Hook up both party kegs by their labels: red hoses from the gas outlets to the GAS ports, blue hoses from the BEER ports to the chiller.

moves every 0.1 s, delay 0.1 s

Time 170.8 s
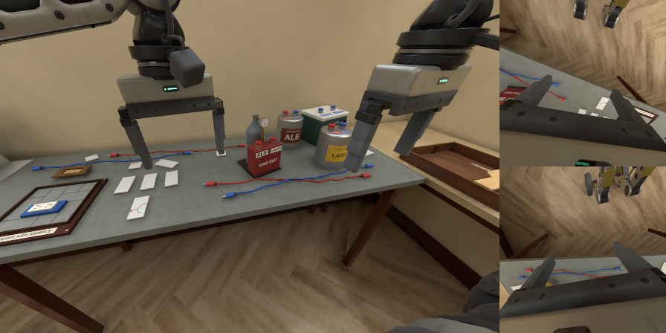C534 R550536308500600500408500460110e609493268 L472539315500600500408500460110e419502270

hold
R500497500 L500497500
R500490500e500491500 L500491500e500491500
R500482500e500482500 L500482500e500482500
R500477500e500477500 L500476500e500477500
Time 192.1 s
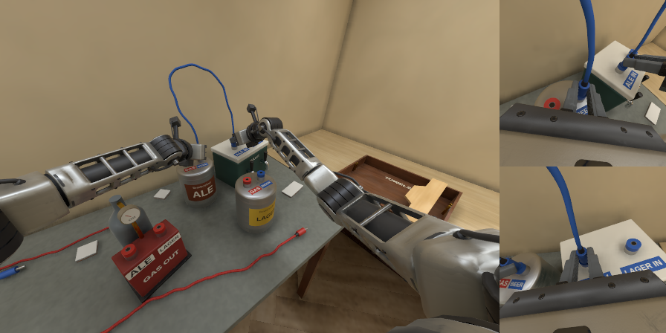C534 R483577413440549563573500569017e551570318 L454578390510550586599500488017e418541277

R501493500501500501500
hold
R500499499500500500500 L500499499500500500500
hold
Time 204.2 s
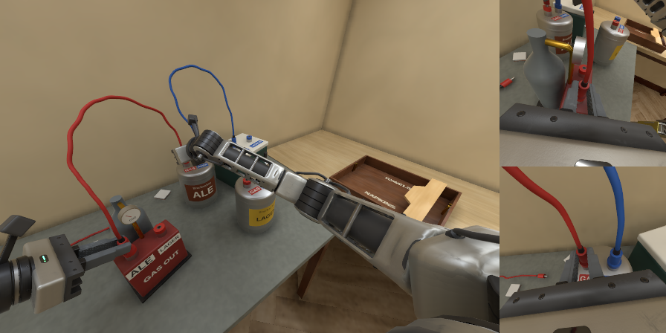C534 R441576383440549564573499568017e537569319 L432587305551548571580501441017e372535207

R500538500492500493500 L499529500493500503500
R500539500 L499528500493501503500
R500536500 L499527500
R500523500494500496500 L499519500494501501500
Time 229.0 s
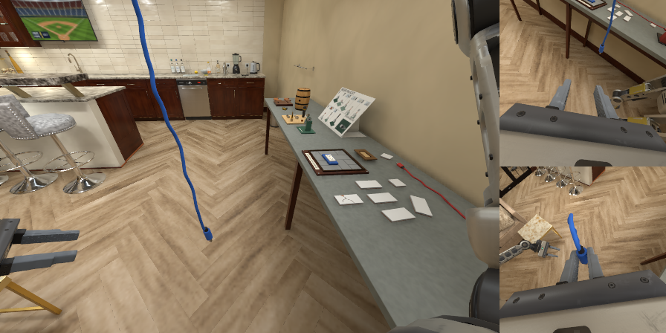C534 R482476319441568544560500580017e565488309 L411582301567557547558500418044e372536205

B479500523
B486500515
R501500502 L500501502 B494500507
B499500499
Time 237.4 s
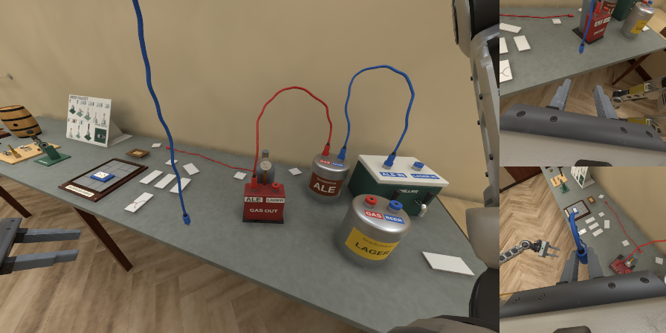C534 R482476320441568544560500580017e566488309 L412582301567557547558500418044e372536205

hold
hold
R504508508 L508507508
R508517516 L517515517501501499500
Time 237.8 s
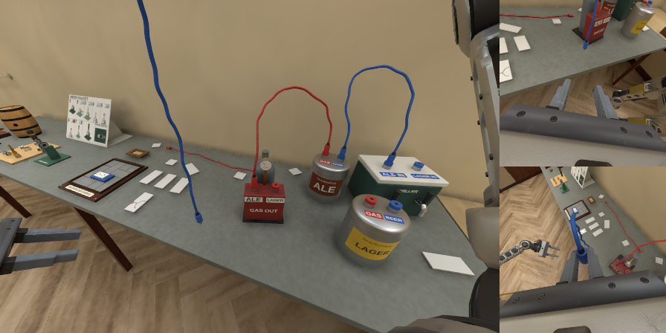C534 R482476320441568544560500580017e566488309 L412582301567557547558500418044e372536205

R510523521 L526524526501502498500
R509526518 L531529532502502498500
R506529511 L535533536502502497500
R503530505 L536534537502502497500
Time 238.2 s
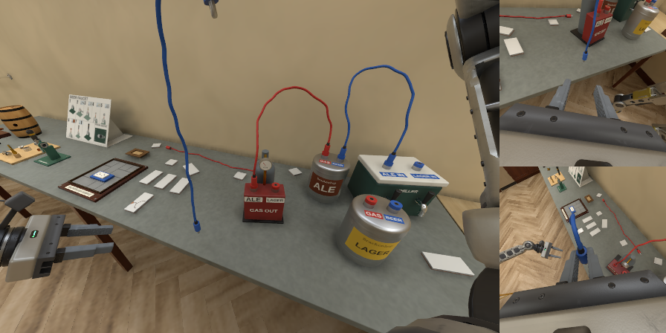C534 R486485327441568544560500580017e572495312 L422591311569555546556500417044e373540218

R501528502 L534531535502502498500
R500524501 L530528531502502498503e517519538
R500514500 L523521524e516517531
R500505499 L516515516501501499500e512513519
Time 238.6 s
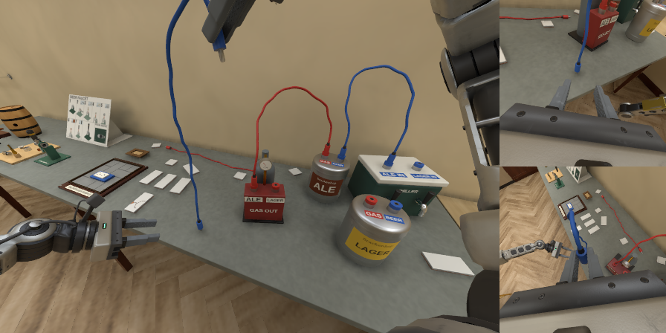C534 R487497328441568544560500580017e577502314 L436605326573551545552500415047e379550237

L508507508
hold
hold
hold
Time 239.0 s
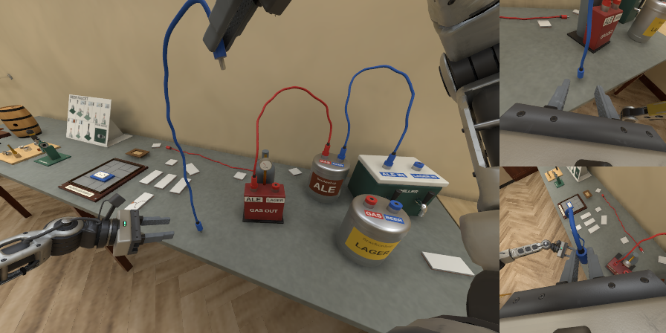C534 R487499328441568544560500580017e577503314 L441609331574550545552500414047e383554242

L500500500
hold
hold
L506506505498500498497
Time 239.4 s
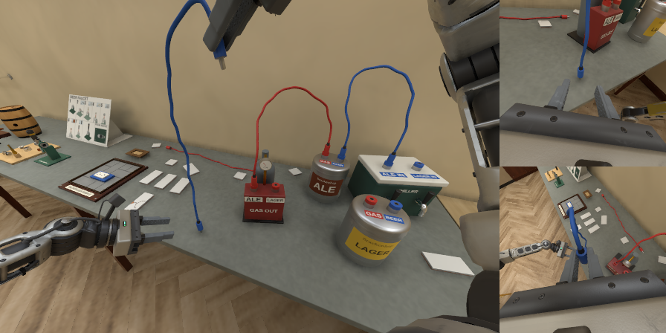C534 R487499328441568544560500580017e577503314 L441609331574550545552500414047e383554242

L513513512496500496495
L520519517495500495500
L524521519495500496500
L526520518497500497500
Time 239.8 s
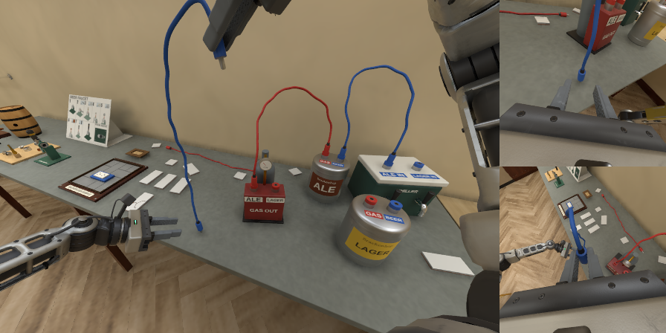C534 R487499328441568544560500580017e577503314 L446614335577548542551493414042e388558248

L525517515
L520513511
L514508508500499500500
L507504504
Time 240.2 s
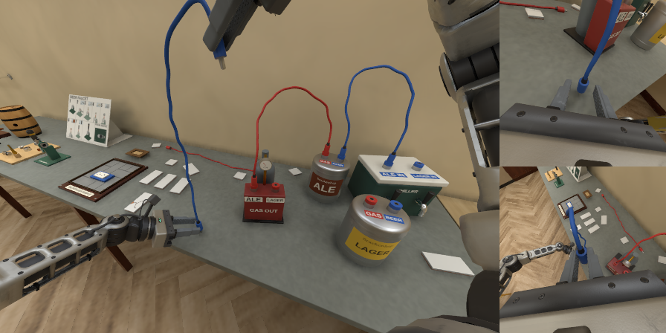C534 R487499328441568544560500580017e577503314 L456621342578547541551490415042e398564256

hold
hold
L499500500500500500460
L499500500500500500460
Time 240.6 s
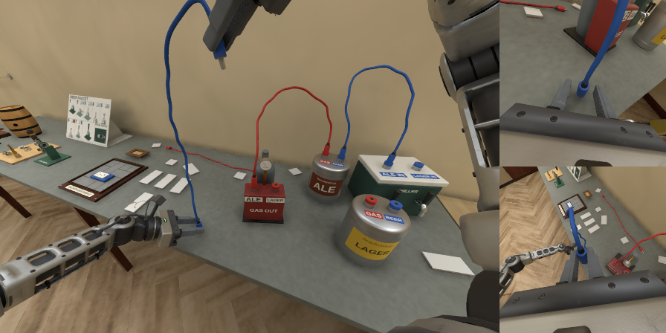C534 R487499328441568544560500580017e577503314 L458622343578547541552489415042e399565257

L500500500500500500460
hold
hold
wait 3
R502510502500499500500 L495489495500498501500
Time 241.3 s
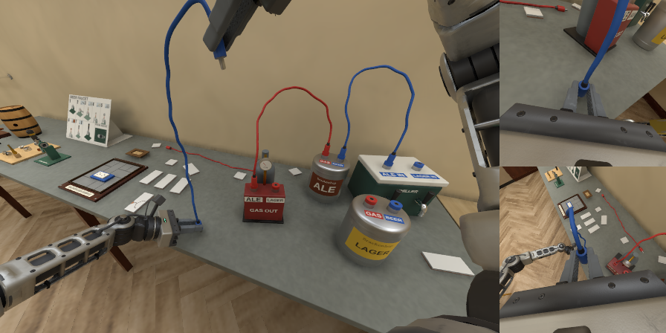C534 R487499328441568544560500580017e577503314 L458622343578547541552489415017e399565257

R505522503500498500500 L489476490499496502500
R508533504500497500500 L484463485498494503500
R510540505500496500500 L481455482498493503500
R512544506500495500500 L476451477498492504500e469447474
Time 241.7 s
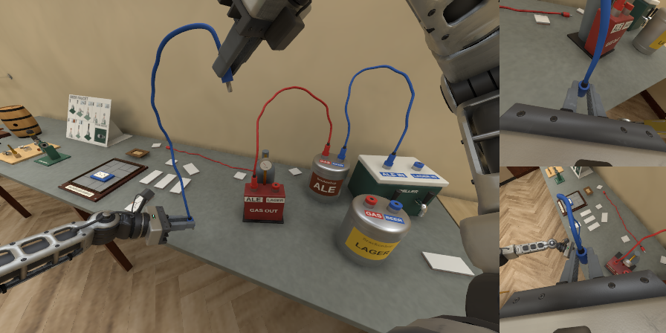C534 R489509330440568542557500582017e582508314 L453611338573551546558490419017e391557252

R514544507500494499500 L472451473497491505500e474439472
R515542508499494499500 L470453471497490505500
R516540508499494500500 L468456469497489505500
R517539508500494500500 L466458468496489505500
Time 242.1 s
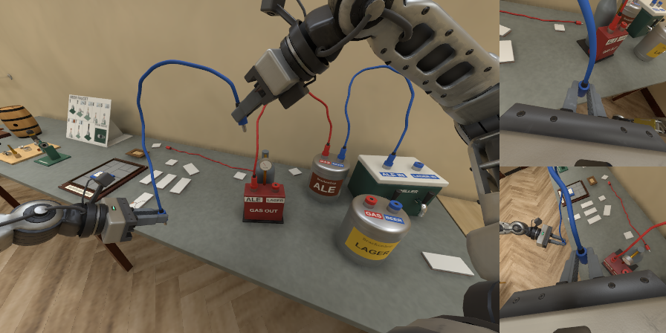C534 R495528333437569536550500587017e593521311 L440590326562557554570492429017e379532239

R517538509500493499500 L465459466496489506500e495456451
R517536510500493499500 L464460465496489506500e496473444
R518535510500494500500 L464462465496488506500e495495440
R518532509500494500500 L464465466496488506500e496513443
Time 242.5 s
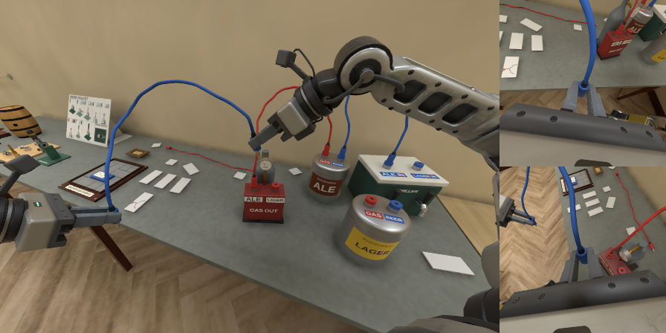C534 R503544337434569530541500591017e603530303 L425572312547564561582495443017e375514217

R516529508500494499500 L464468468497489506500e498524449
R513524507500495499500 L469475473497491505500e500526462
R510518506500496500500 L476481480497493504500e501520476
R506510504500498500500 L486490489498496503500
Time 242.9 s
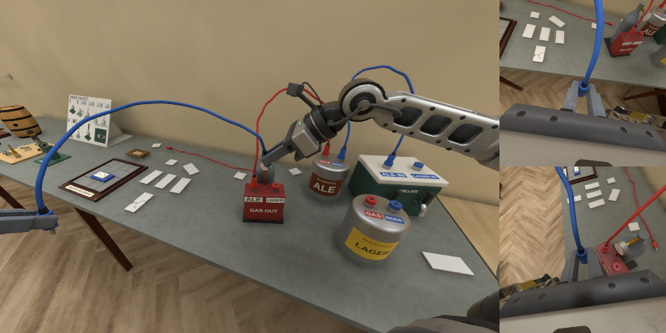C534 R509556340432569524533500594017e610533296 L412559299533569564590499456017e374523196

hold
hold
hold
hold
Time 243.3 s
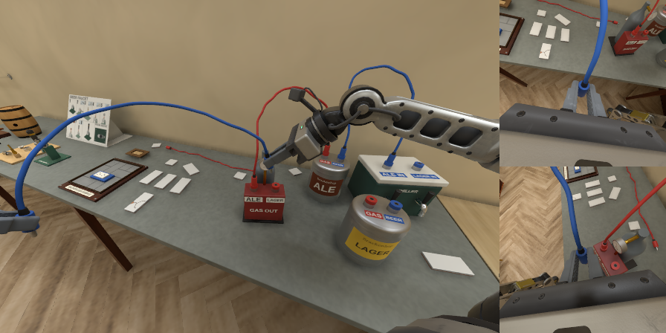C534 R510558341432569523532500595017e610534295 L410558297530571564591500458017e375525192

hold
hold
hold
B501500495
B502500486
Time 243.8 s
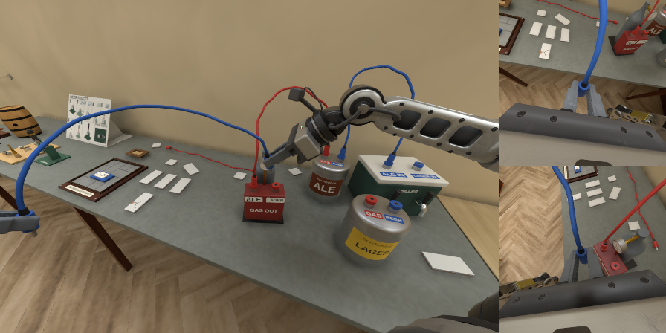C534 R510558341432569523532500595017e610534295 L410558297530571564591500458017e375525192

B503500474
R501500500 L501500501 B505500462
B507500451
R501500500 B508499441
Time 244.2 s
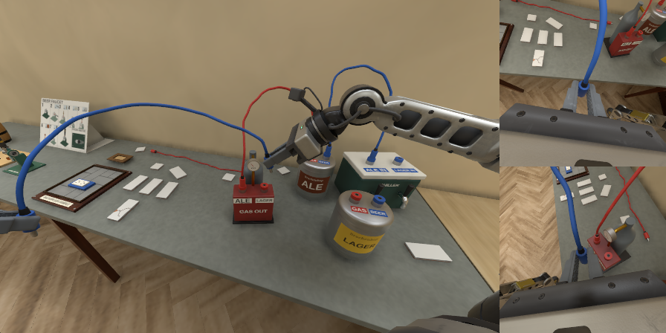C534 R510558341432569523532500595017e609534297 L410558297530571564591500458017e375525190

B509499434
L501499500 B510499429
R501500500 B510500425
L500500501 B510500423
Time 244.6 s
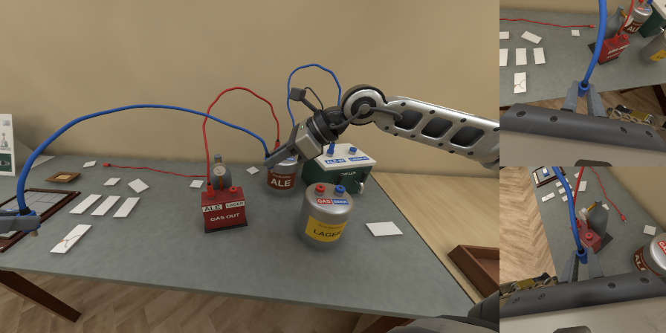C534 R511558341432569523532500595017e609534297 L410558297530571564591500458017e376525189

B510499423
B510499425
B510499429
B509500436
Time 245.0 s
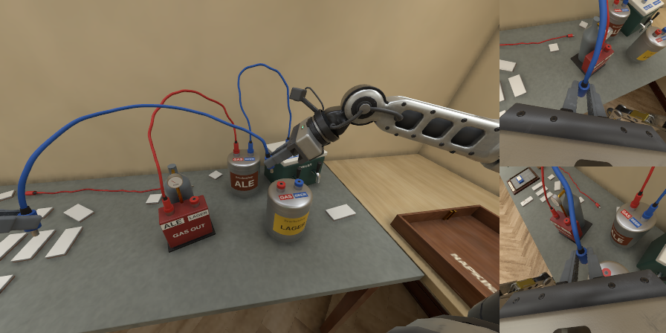C534 R511558340432569523532500595017e609534297 L410558298530571564591500458017e375525189

B508500444
R499500500 B506500452
L500499499 B505499462
B503500474
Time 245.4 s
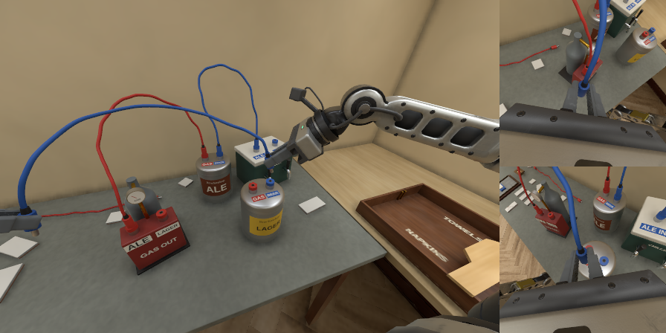C534 R511558341432569523532500595017e610534296 L410558298530571564591500458017e375525191

L499500499 B502500487
R498499499 L499500498
hold
R500500500
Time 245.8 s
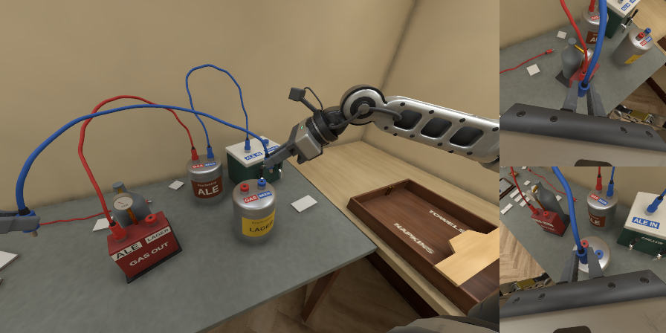C534 R510558341432569523532500595017e611534295 L410558297530571564591500458017e375525193

L500500500
hold
hold
R502501509501501501500 L511500505501501500500
R504502519501503502500 L524501510502501499500
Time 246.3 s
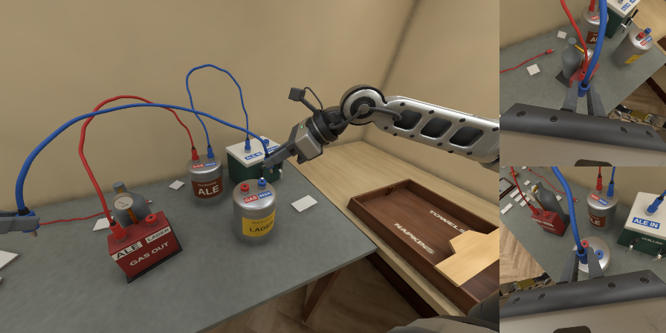C534 R510558341432569523532500595017e610534295 L410558297530571564591500458017e375525193

R506503528501505502500 L537502517502502499500
R507504534502506502500 L545502521503503498500
R508504540503507503500 L552503523504503498500e503474543
R509504545503508504500 L556503524504503498500e508471550
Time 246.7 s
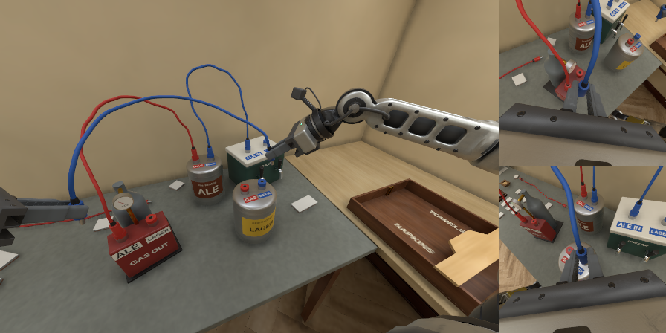C534 R513559354432566530539499592017e609534296 L427559305533568566589500455017e374519203

R510504548503508505500 L558503525504504498500e513474556
R511505549503509505500 L558504526504504497500e516483558
R510505549503509504500 L557503526504503497500e519494559
R510505549503509504500 L557502526504503497500e522502558
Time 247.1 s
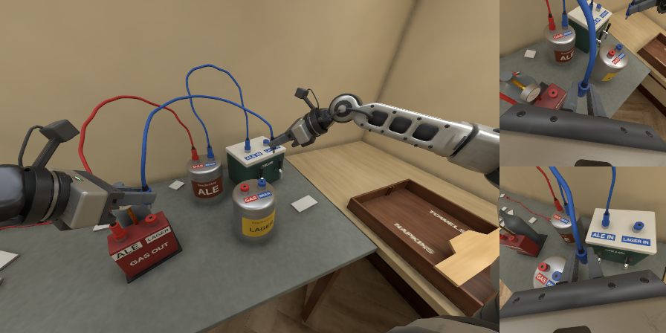C534 R517561375432560541551498586017e606536300 L452561316539563567587499450017e379508227

R511505549503509504500 L557502526505503497500e525508556
R511505549503509504500 L557503526505503498500e528513554
R510504548503508504500 L556503528505503498500e533515551
R510504548503508504500 L554503530504503498500e536516546
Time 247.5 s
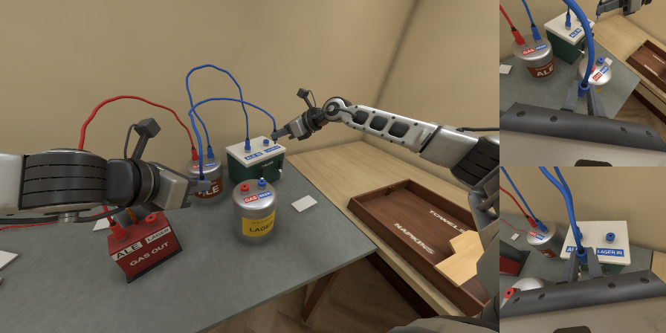C534 R522564396434554552561499579017e600538307 L477562326545558568584499446017e390510251

R507505548503508504500 L550505535504503498500e538517541
R503504546503508504500 L546507540504503498500e539518536
R495505539502507503500 L538509541504502498500e538517530
R488505530501505502500 L530508539504502498500e535513523
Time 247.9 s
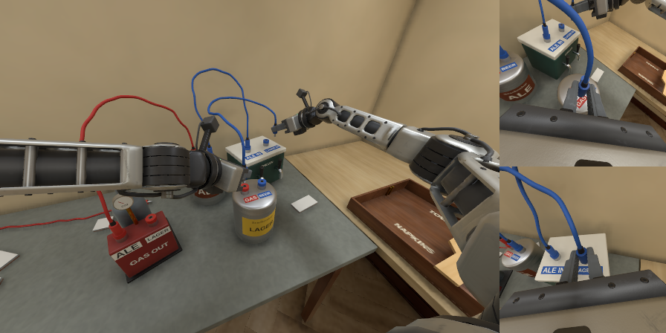C534 R525566416438549561570499572017e589541315 L499565341550553568581499441017e407517269

R485504521501504501500 L520506531e526510515
R487502515501503501500 L513505523502500500500e519508510
R493501507501501501500 L506502513502500500500
L501501505501500500500
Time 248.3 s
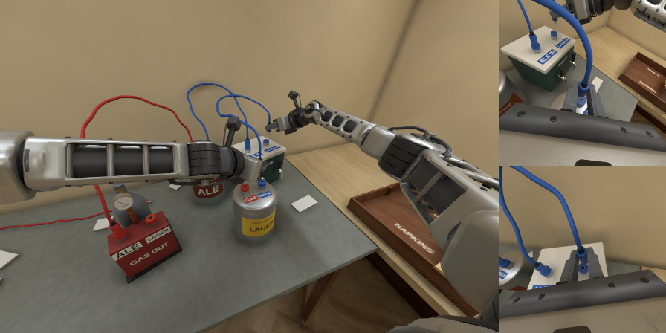C534 R520568424440547564573500568017e578543321 L507568352552550569580500440017e420522277

R500500500
hold
hold
hold
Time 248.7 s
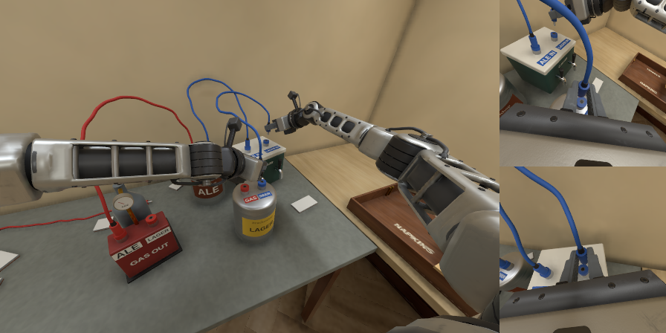C534 R519568425440547565573500568017e577544321 L508568353552550569580500440017e421522277

hold
R496505495 L503505497
R493510491 L505510494
R495514494 L505513495
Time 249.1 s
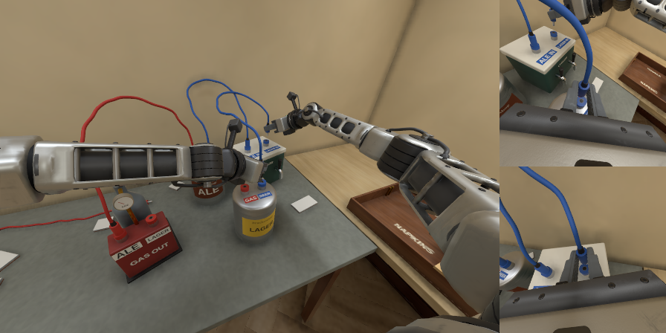C534 R518569424439546565573500568017e577544321 L508569353552550570580500440017e421523278

R498513498 L502513499
R499516500 L500516500
R500518500 L499517500
R499513500 L499512501
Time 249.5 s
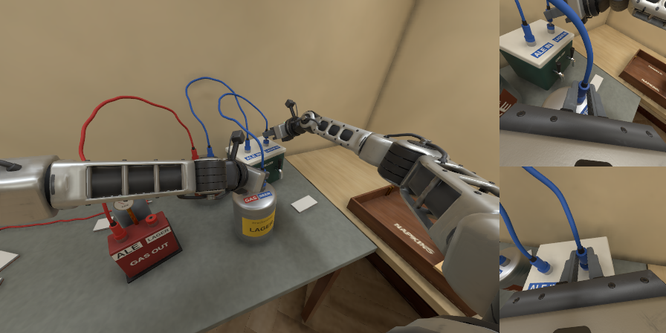C534 R517575422439546565573500568017e578546320 L509575352552549570580500440017e420530278

R499511500 L499510501
hold
hold
R499515500497500497500 L499514501497500502500e506495502
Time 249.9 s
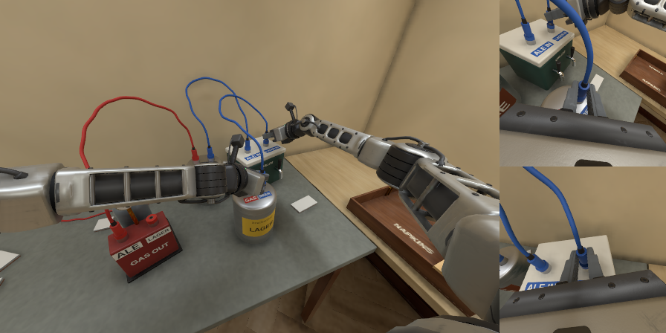C534 R517576423439545565573500568017e578548320 L509577352552548570580500440017e420533279

R500523500495500496500 L500522501495500503500e508498503
R500533500494499495500 L500531501493500505500e511501504
R500542500492499494500 L499538501492500505500e511503504
R500539500492499494500 L499536500492500505500
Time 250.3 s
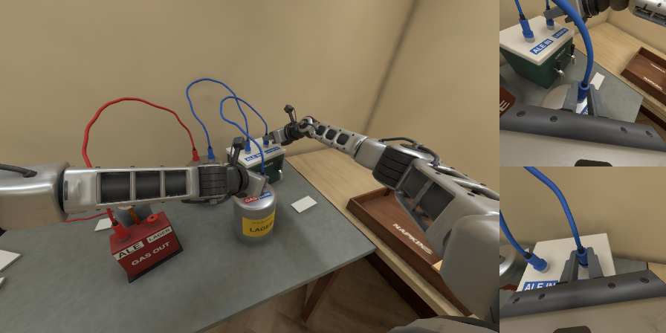C534 R517578424441547566574499568017e577549322 L510579353552550569580501440017e422532281

R500537500 L499535500493499505500
R500527500494498496500 L499525500495499503500
R500516500496498498500 L499514500497500502500
R500507500498499499500 L500505500498500501500
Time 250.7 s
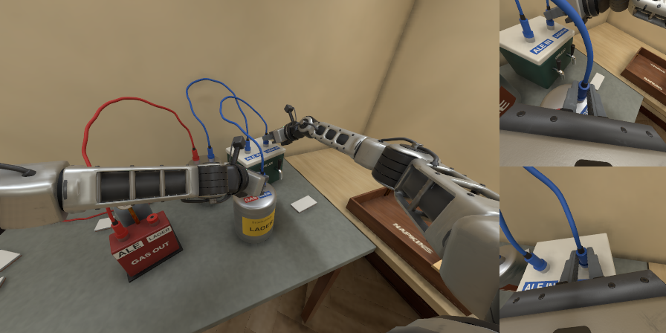C534 R517578424440546565573500568017e576549322 L510578353552550569580501440017e422532280

R500500500499500499500 L500498500499500500500
R500498500 L500496500500500500500
Le501493500
hold
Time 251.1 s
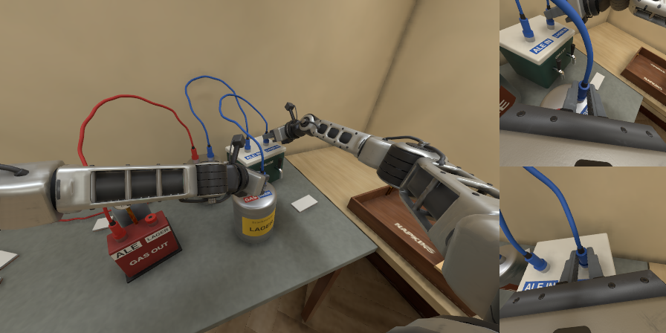C534 R517577422440547565573500568017e578547320 L510577351552550569580500440017e421531278

hold
L500499499500500500500
hold
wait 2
R500498500501500500514 L500500499500500500514
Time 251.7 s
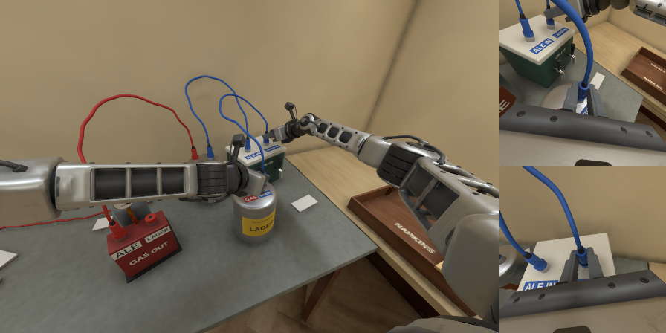C534 R517577422440547565573500568017e578547320 L510577351552551569580500440017e421530278

hold
hold
R500503499
L499502500
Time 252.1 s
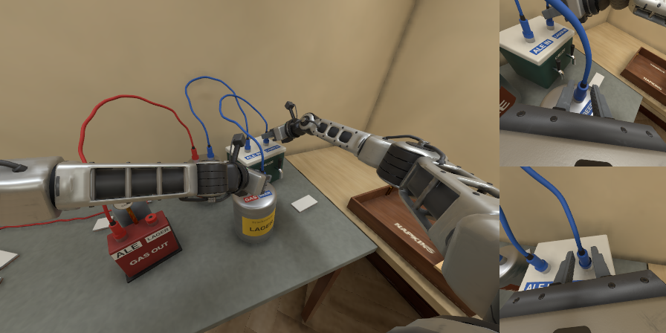C534 R517576422440546565573499568031e578547320 L510577352552550569580500440031e421530279

R507498492499500500500 L495497494500500499500
R515494483 L489492486
R520487471498500499500 L482490478
R519483460497500498500 L477490473500501501503e470491484
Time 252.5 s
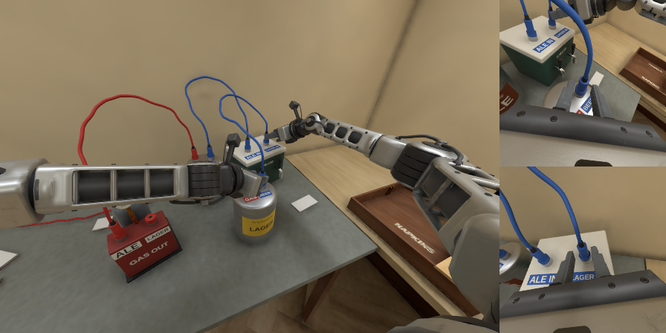C534 R520575419440547565573500568031e583546318 L507576349552550569580500440031e417530277

R513480451495500497500 L471492469500502501500e466489479
R506479445493499496500 L466494467500503501503e461490473
R501478443493499496500 L462496466499504500500e461489468
R499478442493499496500 L461498467499504500503e462487464
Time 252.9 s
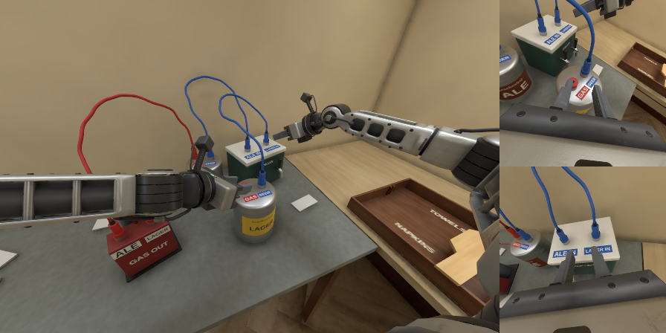C534 R526565396442555561573502568031e600538307 L493571334554550568578501438037e403526268

R498478442492499495500 L461499468499504501500
R498477444492499495500 L462498469499504501500
R499485462495499496500 L473499479e479496470
R500494485 L489500492e490511487
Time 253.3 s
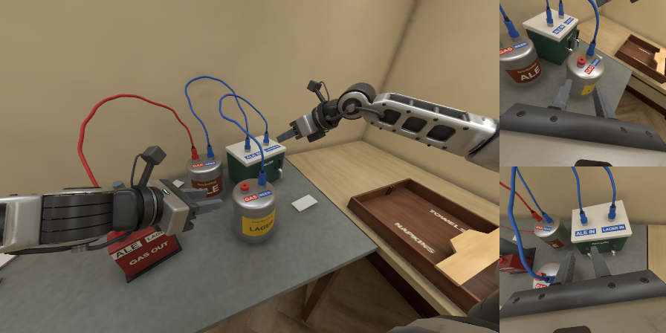C534 R525556372446564554573504568031e609534297 L477570321557551564575500434040e388521252

Le495523497
Le494528497
Le497530498
Re500501501 Le497531497
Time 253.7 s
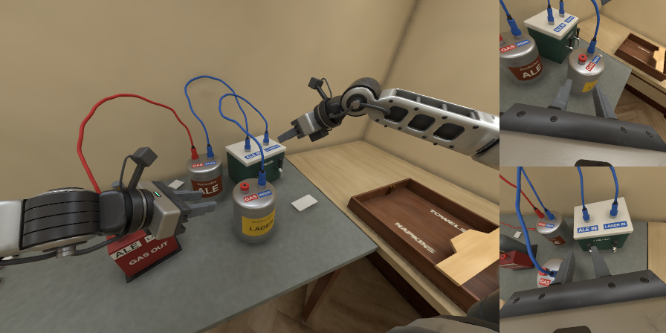C534 R525555370446565553573504569031e610533296 L475570320557552564574500433040e384528248

Le499532497
L500500500e501532497
Le503533497
Le505534497
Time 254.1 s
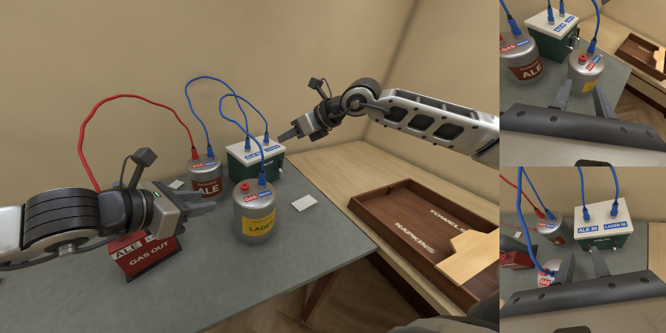C534 R525555370446565553573504569031e610534296 L475570320557552564574500433040e383542246

Le508534498
Le510534498
L500500500500500500500e512534498
R500500499 L500500499500500500503e513533497
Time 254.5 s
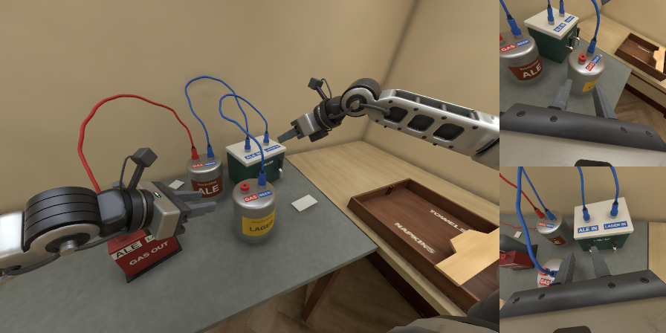C534 R525556370446565553573504569031e610534296 L475570320557552564574500433040e386557245

R499493482497500499500 L487500492500501500500e500519484
R498485459494500497500 L469500481500503501500e482499466
R493483444492502495500 L457501476499504501500
R487489441490504493500 L454501477499504501500
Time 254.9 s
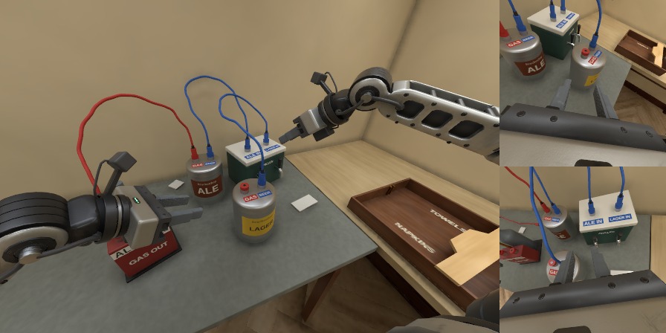C534 R525551359448570550573506568031e611533294 L467570314558553562572501431043e385564237

R477502449488509491500 L453503482499504501500
R467515457487513490500 L452504485499504501500
R457521466488516491500e449485550 L451505488499504500500
R452521475490517492500e436486551 L451505488499505500500
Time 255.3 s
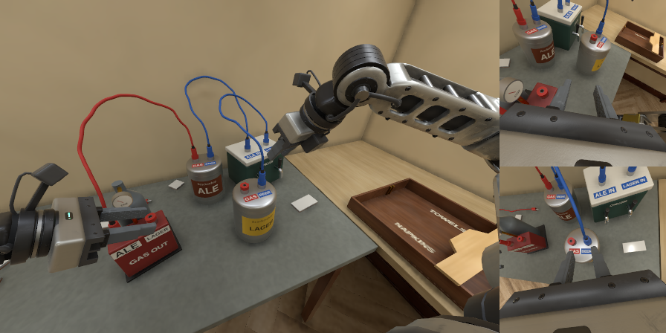C534 R516552340462582544581507558031e604530303 L449571308561554558569501428043e376556217

R448518482492516494500e426489545 L451505488499505501500
R445517487492516495500e423490535 L451505489499504501500
R443515489493515496500 L452505489499504501500
R443514489494515497500 L452505488500505501500
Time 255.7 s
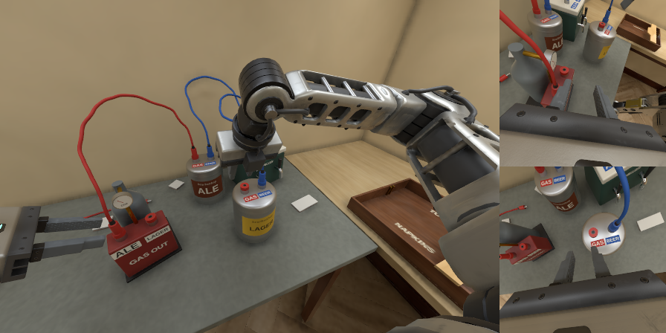C534 R494561332481590539593504535031e574525322 L427573303564556553564500423043e374551204

R445514490494514497500 L455504489500504501500
R449513491495513497500 L459504490499503501500
R457510492496511498500 L467504492499503501500
R466508494497508499500 L475503494
